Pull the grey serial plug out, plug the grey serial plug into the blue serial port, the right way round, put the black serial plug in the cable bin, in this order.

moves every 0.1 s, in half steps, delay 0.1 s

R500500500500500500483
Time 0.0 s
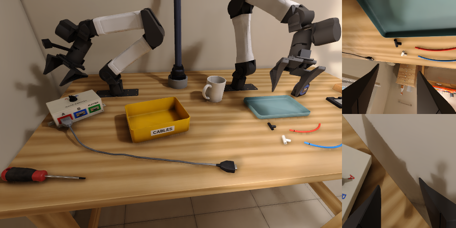C536 R385575403445575463417455533075 L602576387475573437595506469075

R503494496506492499500
R509484491515482499500
R518478482527462500500
R526472472539442503500
R537476466550424507500
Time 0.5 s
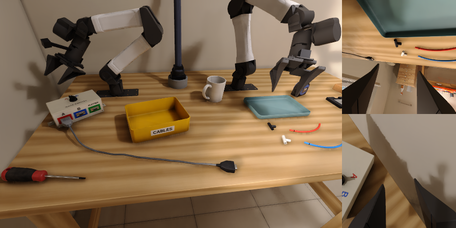C536 R386573401449577462414455524058 L602576387475573437595506469075

R548490466559410507500
R555500471562400508500
R557508479564394509500
R554512487563388511500
R552514493563386511500
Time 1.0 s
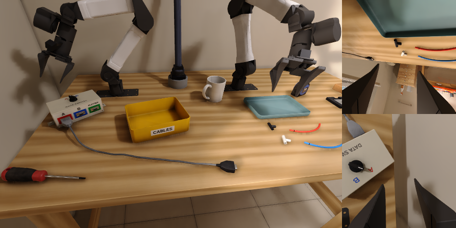C536 R392570392465586462420452465058 L602576387475573437595506469075

R549512496560384513500
R545508501556382515500
R540508505554382514500
R535508508553380512500
R529506508551380513500
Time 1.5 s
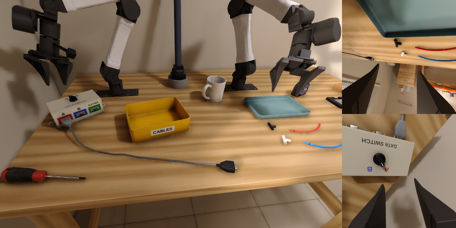C536 R400572388482594471467467412058 L602576387475573437595506469075

R524504508550378511500
R519502506547378510500
R513502505546378509500
R508502503545378509500
R503502501544378508500
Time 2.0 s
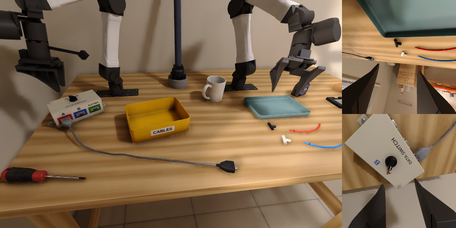C536 R404574384492599486534490407058 L602576387475573437595506469075

R499500498543376506500
R497500493543376506500
R495500485542376504500
R496502478541376502500
R496504469543376501500
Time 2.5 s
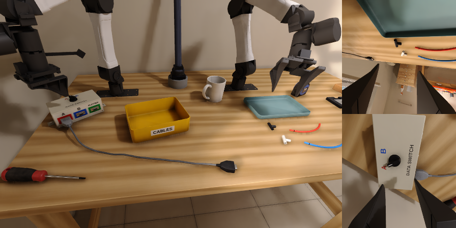C536 R406575380493600505590508457058 L602576387475573437595506469075

R496506464543376501500
R500510458544376499500
R502514454544376499500
R502520445540382500500
R504528436534390501500
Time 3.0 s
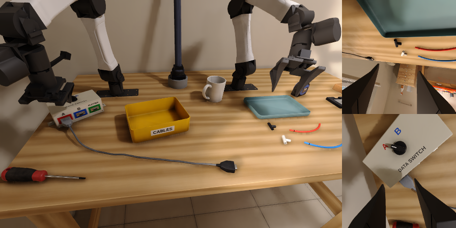C536 R409579370485597519596509528058 L602576387475573437595506469075

R502534445530408501500
R500538462525428501500
R496534478519450502500
R492526484
R491520491508480503500
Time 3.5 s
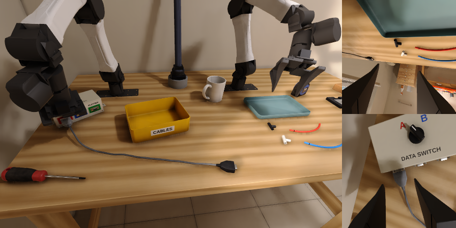C536 R411584365478594525577501563058 L602576387475573437595506469075

hold
hold
R495526494504492503500
R495540489502492504500
R493560490504490503500
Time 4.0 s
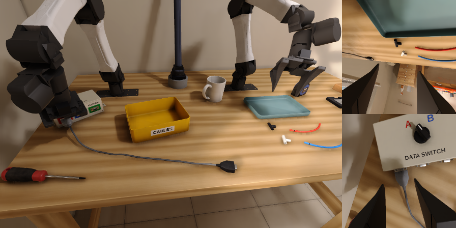C536 R411585364477594525575501566058 L602576387475573437595506469075

R490578494506488504500
R486584498508490503500
R481580502
R481566502504496503500
R484552503
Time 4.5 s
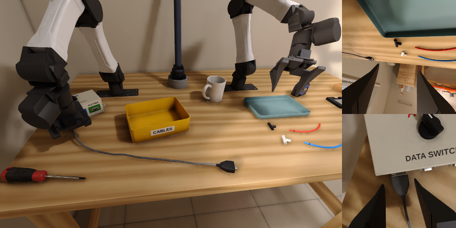C536 R410595365477593528574498568058 L602576387475573437595506469075

R486540503502498504500
R486532503
R487526504
hold
hold
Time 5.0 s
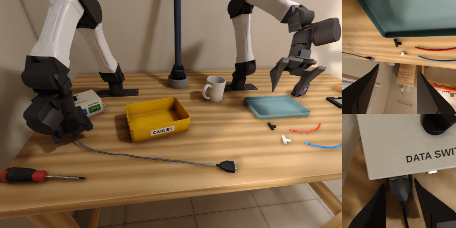C536 R409599366477593528574498567058 L602576387475573437595506469075

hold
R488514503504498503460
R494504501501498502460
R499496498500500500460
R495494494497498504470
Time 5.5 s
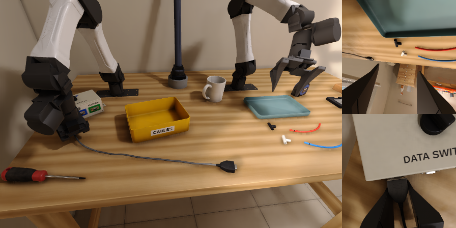C536 R410600366478593529574497567030 L602576387475573437595506469075

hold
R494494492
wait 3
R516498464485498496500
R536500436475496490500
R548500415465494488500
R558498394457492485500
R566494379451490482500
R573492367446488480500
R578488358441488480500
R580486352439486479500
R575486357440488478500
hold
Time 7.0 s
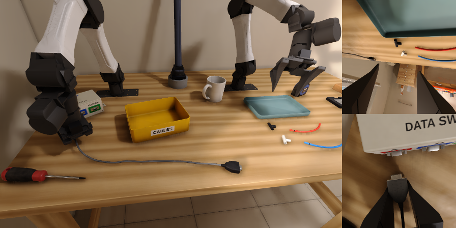C536 R418600354482597513569504572030 L602576387475573437595506469075

hold
hold
R520486508495504494500
R530486543505506493500
R539484572511510490500
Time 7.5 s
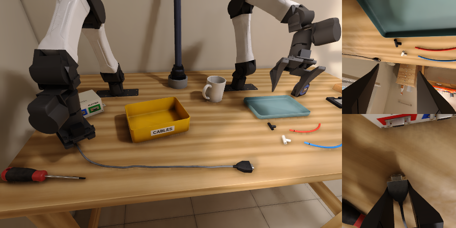C536 R421600350486599506569506572030 L602576387475573437595506469075

R545486594514512489500
R538486602516516488500
R524488600514516489500
R510492575506512490500
R498494550498504492500
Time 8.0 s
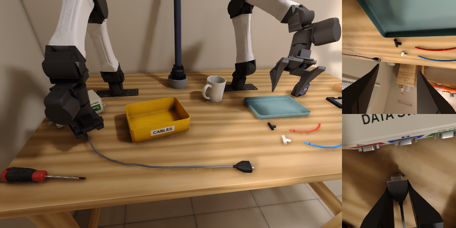C536 R425600363490599514573498569030 L602576387475573437595506469075

R488494530495500498500
R477492518493500503500
R477492511
R478494506
R480494505
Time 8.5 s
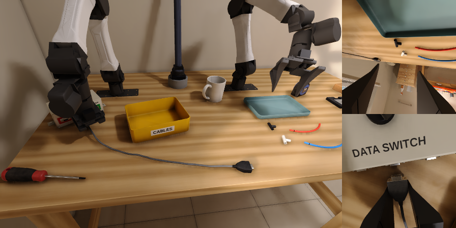C536 R424600370491598515574496567030 L602576387475573437595506469075

R483494502
hold
R486494498
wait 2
R488496499494496501500
R490498503493494499500
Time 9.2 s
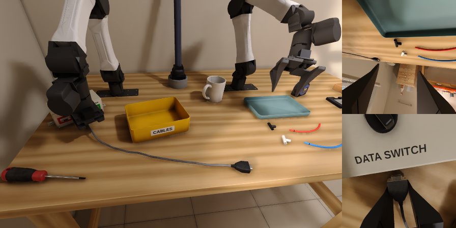C536 R423599371491599515574496567030 L602576387475573437595506469075

R488500508
R488500508493492499500
R489500505
R488498503
R486498516499498503500
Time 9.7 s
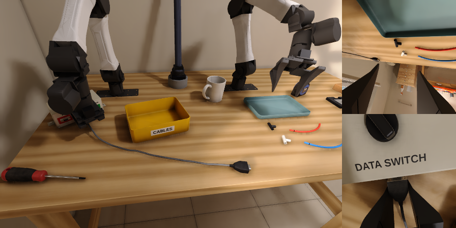C536 R422600373492599514572496569030 L602576387475573437595506469075

R478500528506500504500
R478500528
R478500528
hold
hold
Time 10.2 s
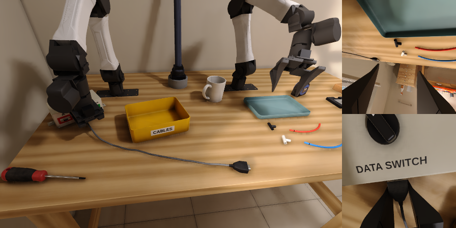C536 R421600373492599514572496569030 L602576387475573437595506469075

R471492559522500509500
R460482593537502513500
R451472624553502519500
R442460655567500523500
R434448676580498528500
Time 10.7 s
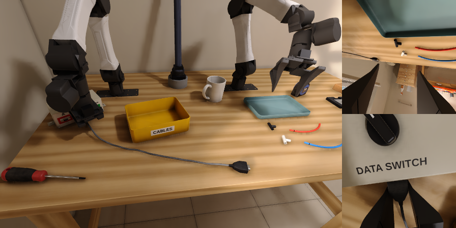C536 R421600374493599514573496568030 L602576387475573437595506469075

R427436693588496531500
R424430701594496532500
R423424704596496533500
R424422701
hold
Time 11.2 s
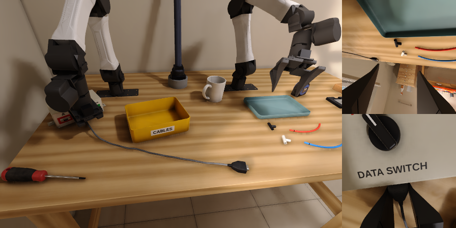C536 R420600375493599515573495569030 L602576387475573437595506469075

hold
R453452632562498523500
R480478563530500512500
R506492499500500500500
R526502454480498490500
R530502443474498488500
R527502449477498489500
R512498479489502496500
R499496507503502501500
R495494513505502502500
hold
hold
R498496510504502503522
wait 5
R502472508501502502500 L491490478500506496487
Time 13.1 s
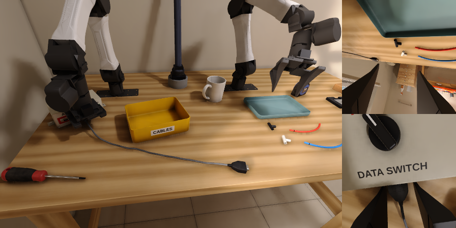C536 R421600374493599514572495569052 L602576387475573437595506469075

R505448506 L482480453500512491500
R508432503 L460474422498530483500
R508418494496502502500 L442472395498544477500
R509412482488500503500 L422480385502562472500
R511412477481500502500 L407494383507576468500
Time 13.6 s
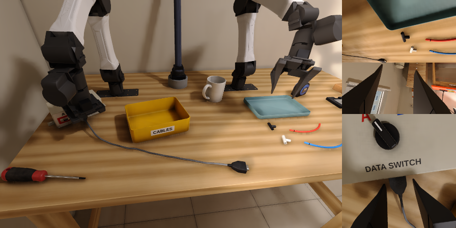C536 R422594374493599514572495569052 L593573378467575443588502453062

R510416466459494502500 L404506380506588466500
R507420454436490505500 L403518387507596463500
R503422452422488504500 L405530391504600462500
R500432453422488504500 L403538392502606463500
R498452463439492503500 L403550392501608466500
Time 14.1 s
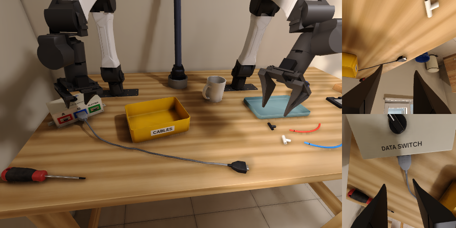C536 R423578368492598480570520569052 L571574350455583466545488412062

R498470468457494499500 L405562395502606468500
R497484475472496498500 L417570411504594471500
L432574433506580475500
L451568459508560480500
L470556479
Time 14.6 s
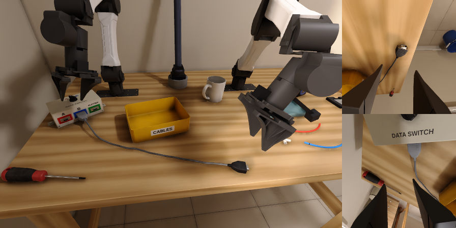C536 R422574365492593464569532565052 L555582330454588485497481402062

L487540495510524488500
hold
L503518510
hold
L501516506505506496500
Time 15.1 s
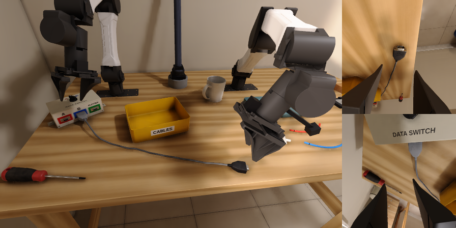C536 R422574364492593463569532565052 L552586327456590492485484402062

hold
hold
L484540499503508501500
L468560493502512504500
L460584491503514505500
L457606490504514505500
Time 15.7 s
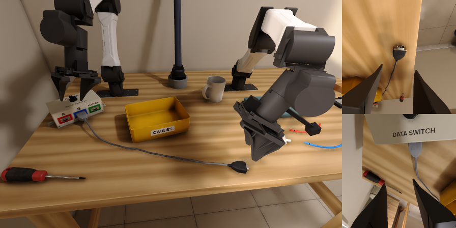C536 R422574364492593463569532565052 L550588327456589492483483403062

L463608493507510505500
L473594495506504504500
L480570496
L482548495
L482536495
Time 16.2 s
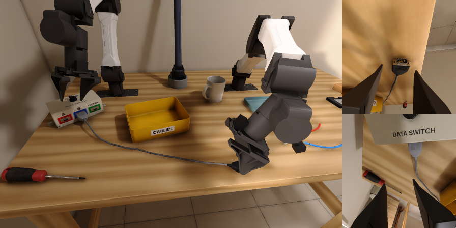C536 R422574364492593463569532565052 L547599327455589496480486403062

hold
hold
hold
L495508503501500502460
L500492500498500501460
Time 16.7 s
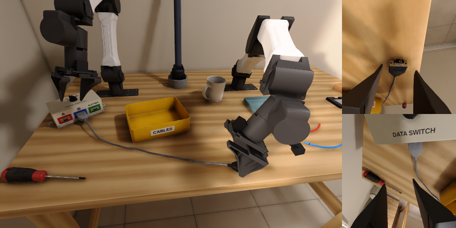C536 R422574364492593463569532565052 L546600325455589495480484403060

L500488500498500501460
L500488500498500501462
L500488500
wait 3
L494454512497498499500
L489420523496496497500
L478380537501482493500
L463348551505466487500
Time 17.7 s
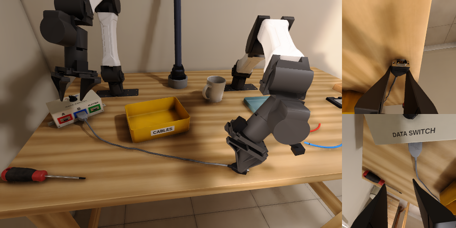C536 R422574364492593463569532565052 L546599326455589495480484403031

L441352566514444478500
L425376583522424472500
L412390603522404476500
L408404618518388482500
L411434623514378487500
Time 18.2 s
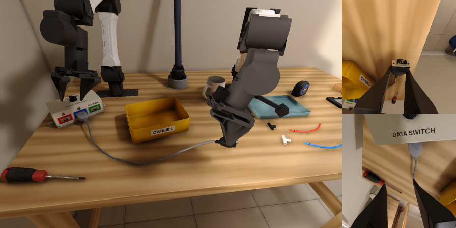C536 R422574364492593463569532565052 L534578333464593488503488401031

L411444619503370492500
L407450612491368500500
L399460598480366510500
L384470587472368520500
L377478582469372528500
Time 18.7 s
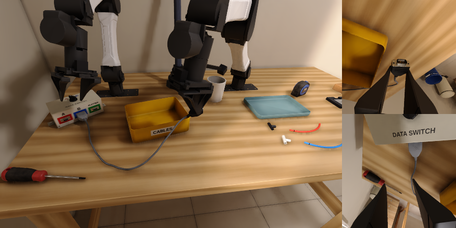C536 R422574364492593463569532565052 L515574358484597480559493420031

L378480575467384534500
L389482565467400538500
L411482545470422535500
L432482524475440530500
L453476503
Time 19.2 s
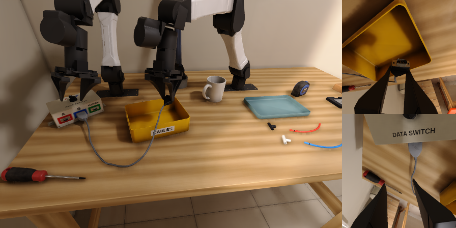C536 R422574364492593463569532565052 L494577377492592462594494467031

hold
hold
hold
hold
L499488485
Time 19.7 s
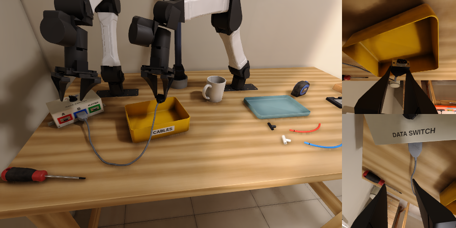C536 R422574365492593463569532565052 L490576378492590456598498479031

L502508481
L504556480495494503500
L504596480499492498500
L501604479497492499500
L496600478
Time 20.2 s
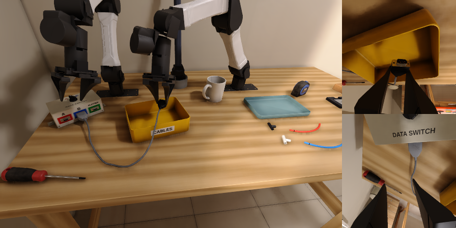C536 R422574365492593463569532565052 L492584378495590457598496480031

L494590478
L496580482
L497564484
L497550486
L497540486
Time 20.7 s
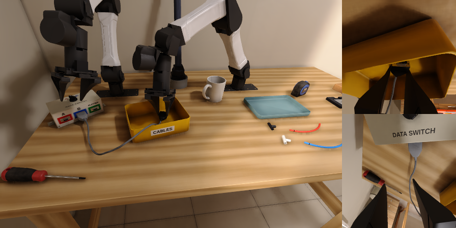C536 R422574365492593463569532565052 L492595377495590457598496481031

hold
hold
hold
L505530491501494497516
hold
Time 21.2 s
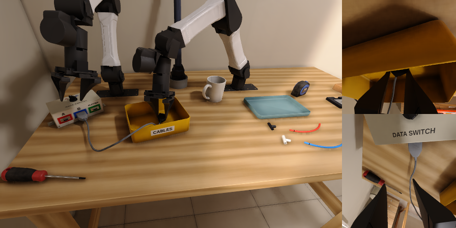C536 R422574365492593463569532565052 L491597377494589456598497481031

hold
hold
L505518491
L505468491497496504500
L503414492495496507500
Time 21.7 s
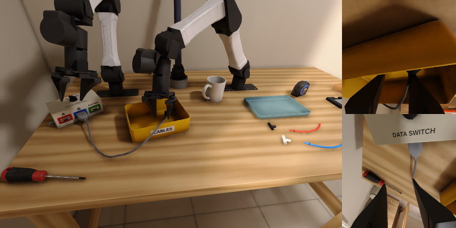C536 R422574365492593463569532565052 L491597377494590456598497481047

L506378495
R502500495 L508346498494496510500
L516328506
L532330516
L547352528
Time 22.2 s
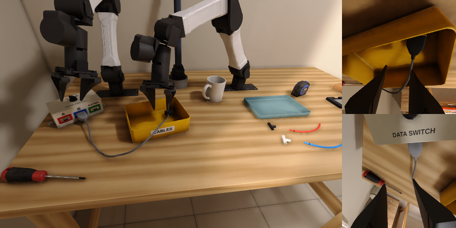C536 R422574365492593463569532565052 L490584376492589454598500481047

L558380536501496497500
L564420540505496493500
L561452539506496490500
L548468530
L535478521
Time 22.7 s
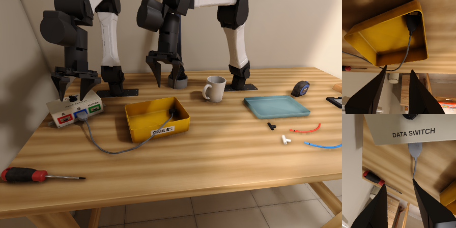C536 R422574365492593463569532565052 L497566380492589454598499481047

L528484516
L521486512501494497500
hold
hold
L516484506
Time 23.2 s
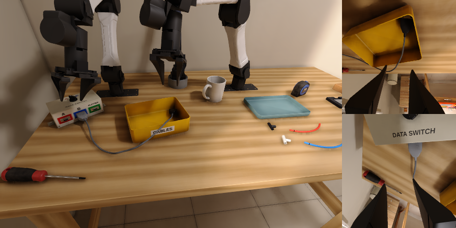C536 R422574365492593463569532565052 L499566382493589456598498481047

hold
hold
hold
hold
hold
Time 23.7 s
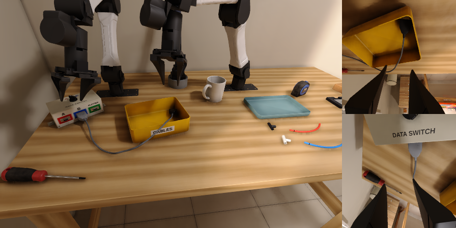C536 R422574365492593463569532565052 L499566382494590456598498481047

hold
hold
hold
hold
hold
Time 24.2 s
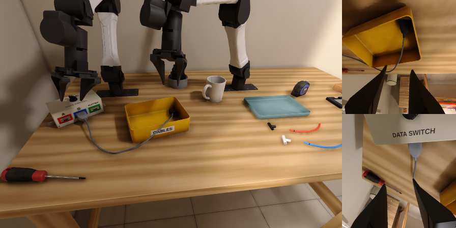C536 R422574365492593463569532565052 L499566382494590456598498481047

done
